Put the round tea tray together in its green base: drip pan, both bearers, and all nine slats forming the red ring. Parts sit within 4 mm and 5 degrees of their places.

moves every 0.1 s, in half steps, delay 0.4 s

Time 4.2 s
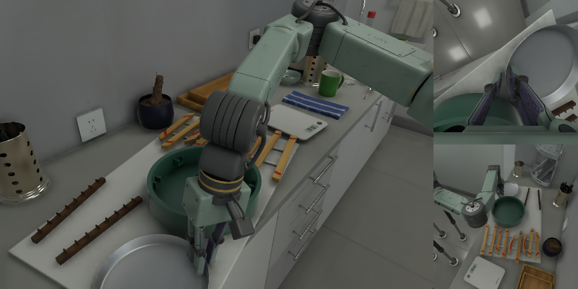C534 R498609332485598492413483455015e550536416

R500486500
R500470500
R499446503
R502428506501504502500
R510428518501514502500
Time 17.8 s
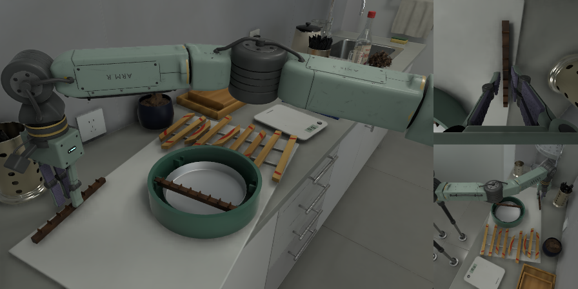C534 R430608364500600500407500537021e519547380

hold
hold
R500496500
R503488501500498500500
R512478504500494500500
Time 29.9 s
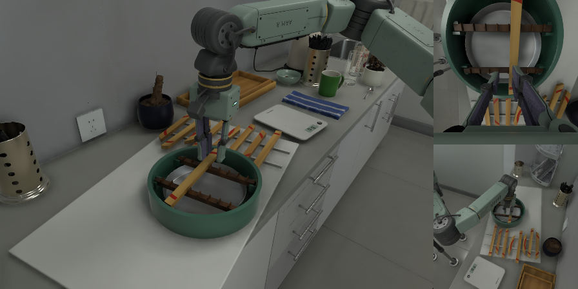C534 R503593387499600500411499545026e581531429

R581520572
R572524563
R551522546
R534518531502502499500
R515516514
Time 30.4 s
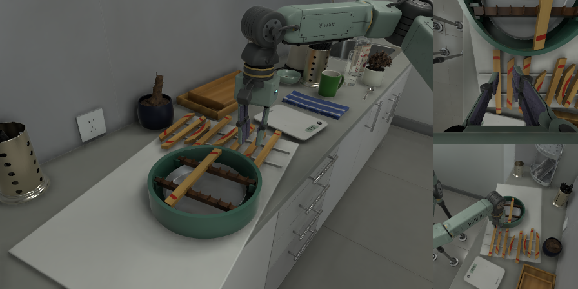C534 R526596407499600500411500545026e611535432

R504514505
R498508501
hold
hold
R500514500
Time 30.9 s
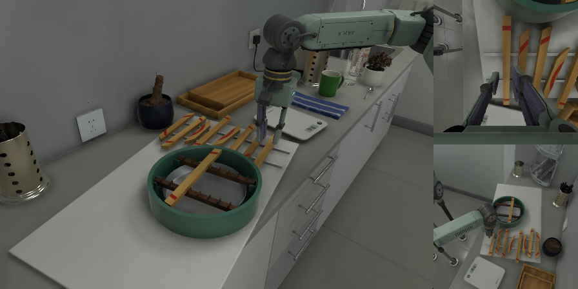C534 R536600416500600500411500546026e626539430

R500526500
R500532500
R500528500500498500500
R499518498
R498506501500500500500
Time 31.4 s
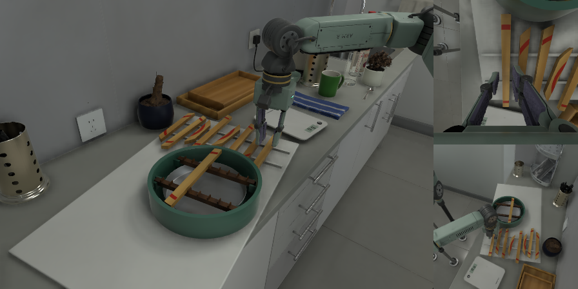C534 R536603416500600500411500546026e625539430

hold
R500498500500500500485
hold
hold
hold
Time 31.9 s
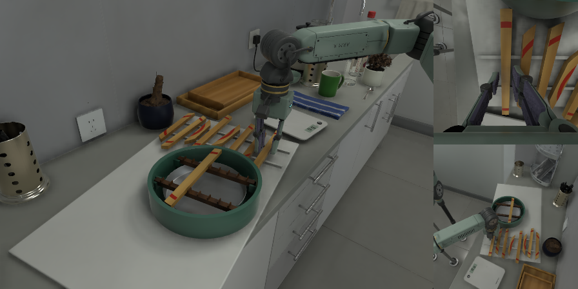C534 R536608416500600500411500545026e625542431

hold
hold
R500498500
R500484500500500500492
R500464500
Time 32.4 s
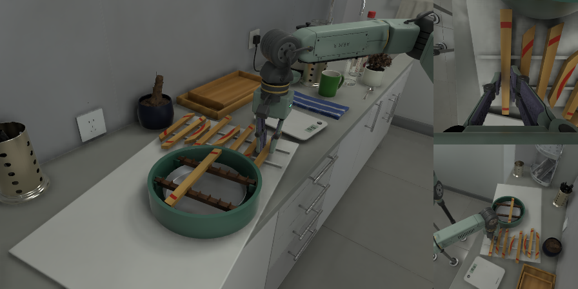C534 R536608416500600500411500545017e625542431

R501434502
R497412499
R487414485
R472434467
R451464447
R432490430
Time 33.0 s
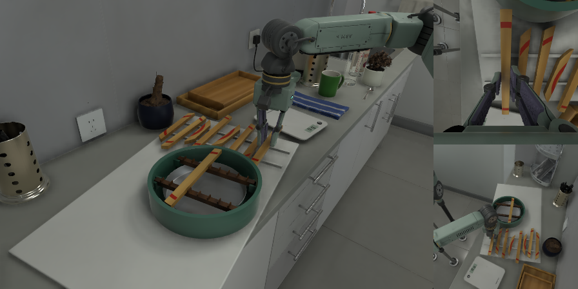C534 R536600416500600500411500545017e625538430

R422508418
R422512417
R420512413
R422512417
R425512420
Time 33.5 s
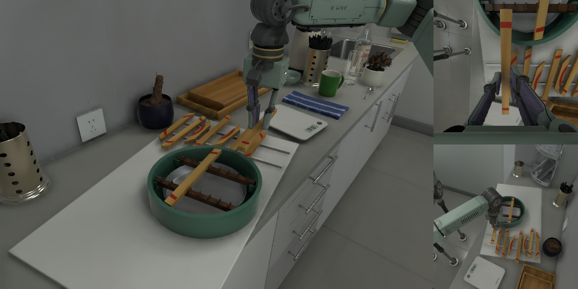C534 R526586406500600500411500545017e613529431

R430512424
R449508443
R468506467
R484508484
R496512495
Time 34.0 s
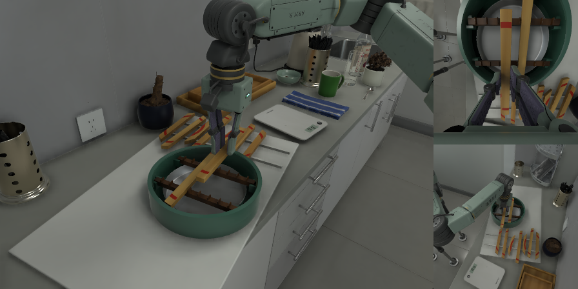C534 R505589384501600500411500545017e583527429

R500510500
hold
hold
hold
R501510502
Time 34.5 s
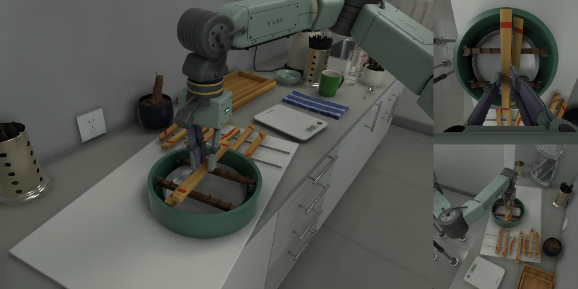C534 R497592375500600500411500545017e572528426

R501520502
R500524500
R499518498500500500510
R499510498500500500505
R500504500
hold
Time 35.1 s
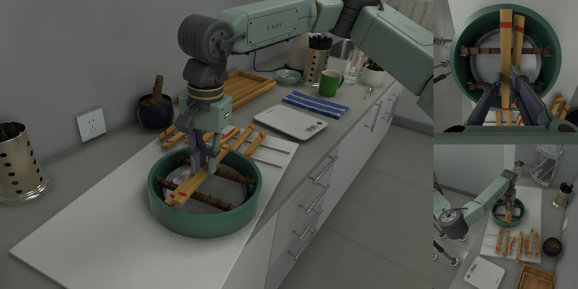C534 R497595375500600500411500545017e572529426

hold
hold
hold
hold
R501490504
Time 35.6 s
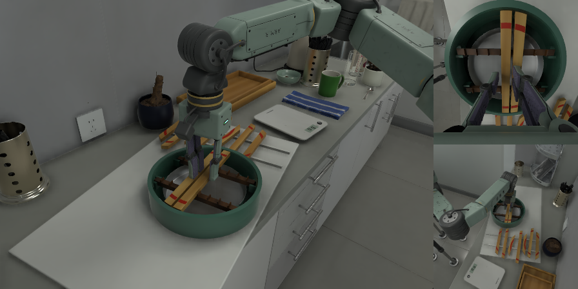C534 R497597375500600500411500545026e572530426

R508482510
R520478529
R534482550500500500504
R547490571
R556500585500500500504
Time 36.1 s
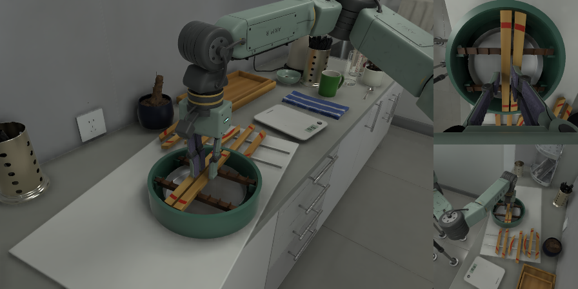C534 R497596376500600500411500545022e572530426

R559506588
R559508588
R558514586
R558520584
R554526579
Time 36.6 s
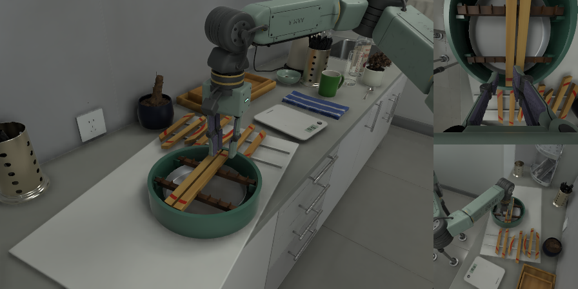C534 R508593392499600500411499545027e588529430

R547528573
R535522554
R522514533
R511512515
R504514505
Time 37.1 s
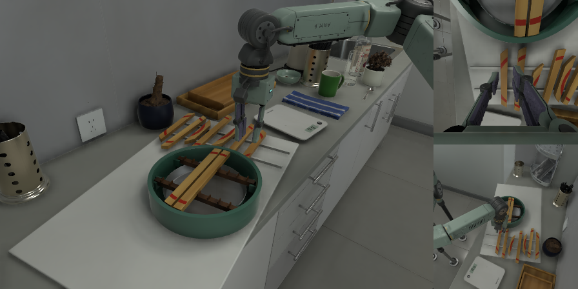C534 R524598414500600500411500545027e611534432

R500510500
hold
hold
hold
R500514500
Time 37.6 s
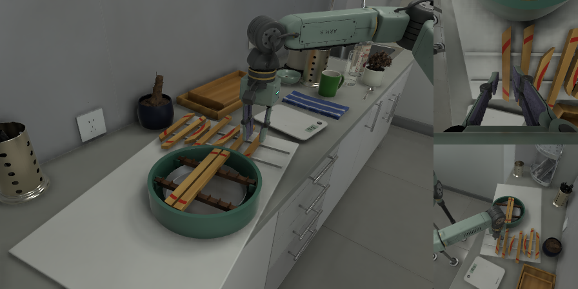C534 R528603421500600500411500545027e618537431

R498526501500502500500
R498532501
R500528500
R500518500
hold
R500500500
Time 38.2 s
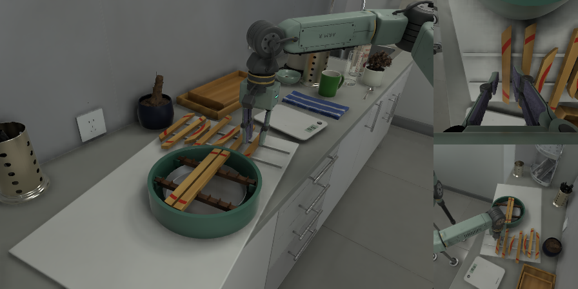C534 R528605421500600500411500545027e617538432

R500500500500500500484
R500500500
hold
hold
hold
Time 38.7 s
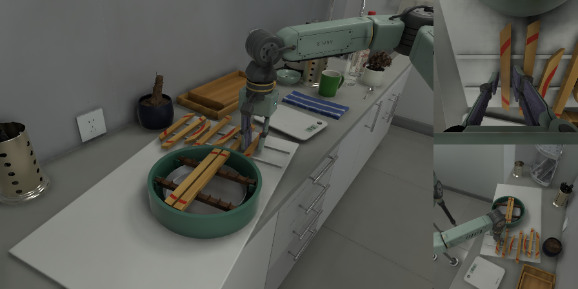C534 R528609421500600500411500546027e617540432

hold
R500496500500500500492
R500484500
R500468500
R499444498
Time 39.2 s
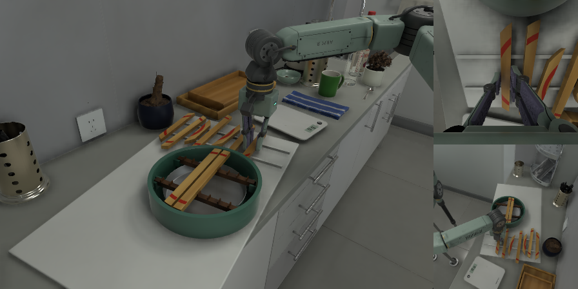C534 R528609421500600500411500546017e617540432

R497424492
R492428471
R485448448
R476472422
R473492406
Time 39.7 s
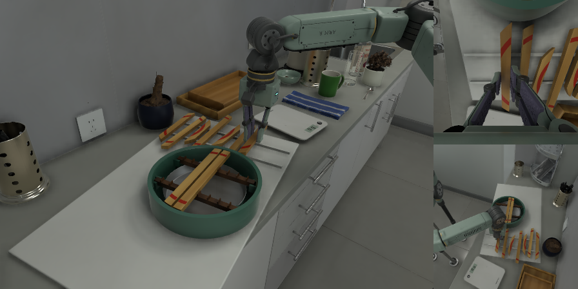C534 R527603421500600500411500546017e617537432

R470502398
R470504396
R470502396
R470502396
R472502404
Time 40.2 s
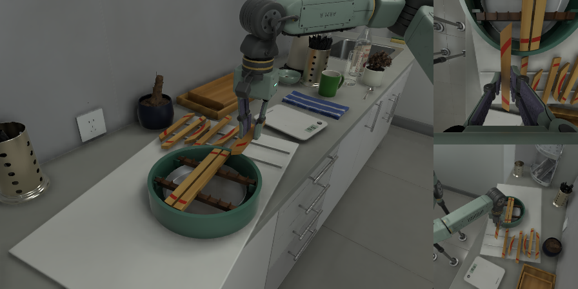C534 R522591402500600501411500546017e610529431

R475502411500498500500
R480500433
R489502460498500501500
R494506481
R498512494
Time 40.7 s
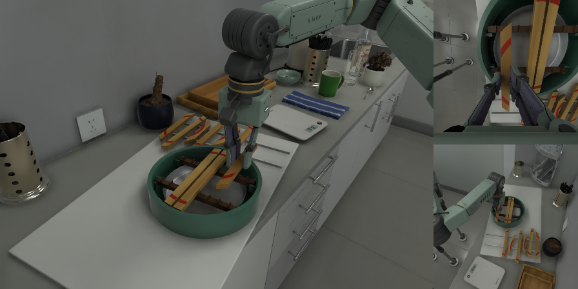C534 R515592378500600501411500546017e589525429

hold
hold
R501500502
hold
hold
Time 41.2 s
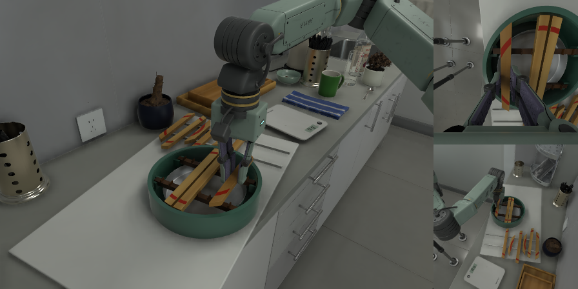C534 R512594367500600500411500545017e580524427

hold
R500508500
R500516500
R500522500
R500524500
R500520500
R498514501500498500510
R500508500500498500505
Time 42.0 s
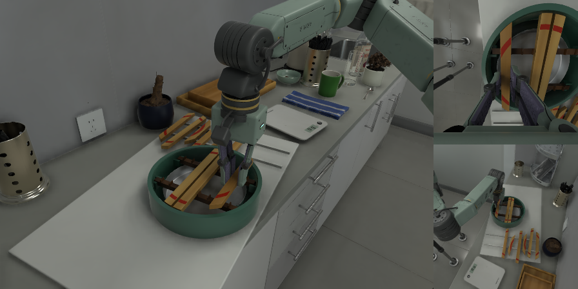C534 R512595368500600500411500545017e580525427

R500502500500500500500
R500500500
hold
hold
R501486502
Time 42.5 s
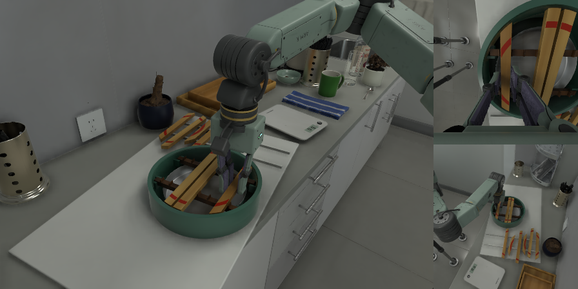C534 R512600368500600500410500544023e579527427

R501474510
R504468532
R507470559500500500503
R510482587
R513496608
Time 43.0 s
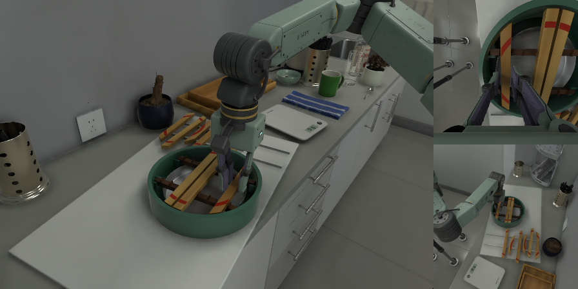C534 R512599368500600500411500545022e579526427

R515506613
R515508615
R514510611
R515512613
R513520609
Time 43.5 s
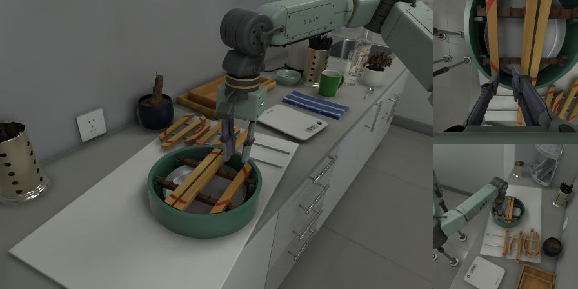C534 R514593389500600500411500545025e593527430

R512526599
R510522575
R507516546
R501514523
R500514506
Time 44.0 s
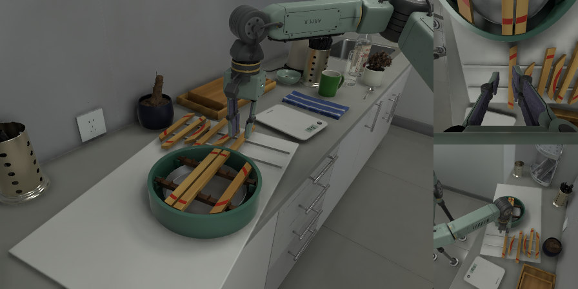C534 R518597418500600499411500545025e607532432

hold
R499504498
hold
hold
R500512500500502500500
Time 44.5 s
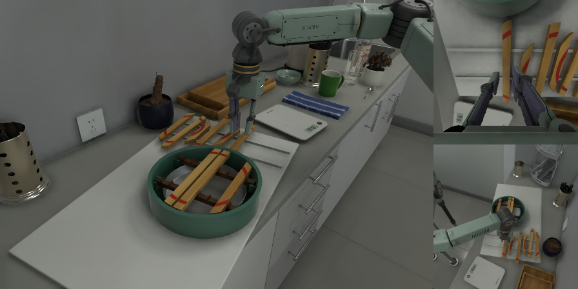C534 R520601427500600500411500545025e610536432

R500524500
R499530498
R499528498
R500518500
hold
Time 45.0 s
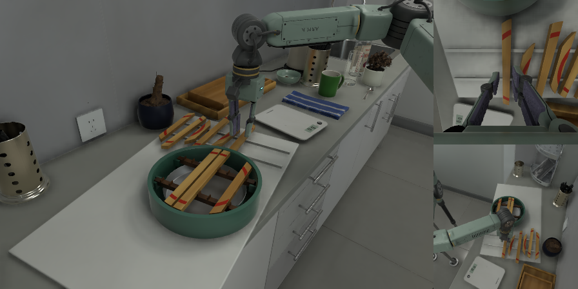C534 R520603427500600500411500546025e610536432

hold
R500500500501500502486
hold
hold
hold
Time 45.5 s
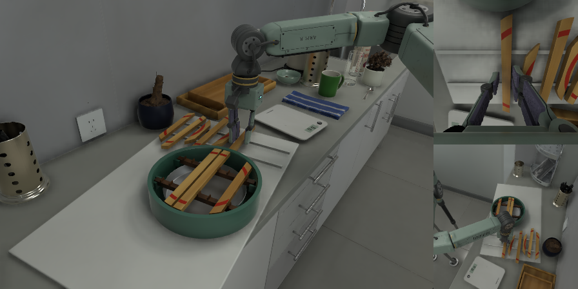C534 R519608427500600500411500546025e609539433

hold
hold
R500496500500500500492
R500482500
R500464500e499490498
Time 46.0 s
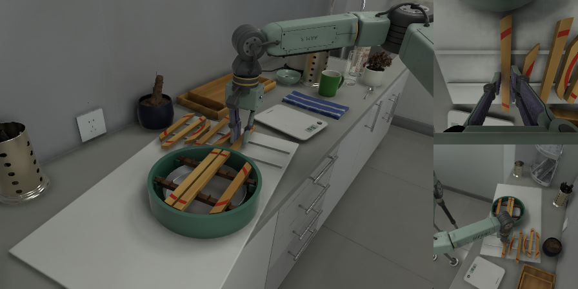C534 R519608427499600500411499546017e610539433

R500434500
R499412496
R494414477
R490438453499500498500
R483470423
R479494399
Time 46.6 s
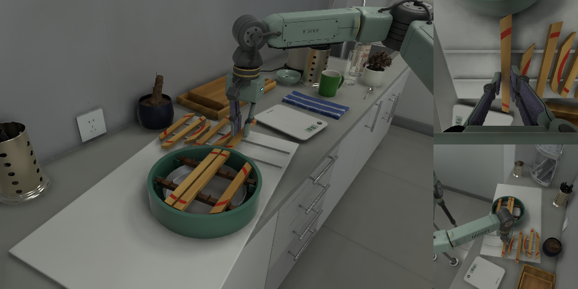C534 R519601427499600500411499546017e610536432

R476508390
R475510386
R474510384
R475510388
R476510390
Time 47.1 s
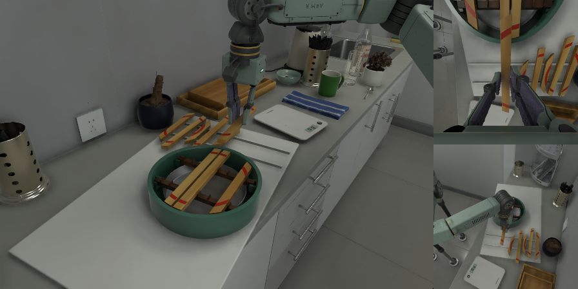C534 R516587412500600500411500546017e605528431

R479508399498498501500
R485506423
R490506453
R495508479
R498512494500500500500
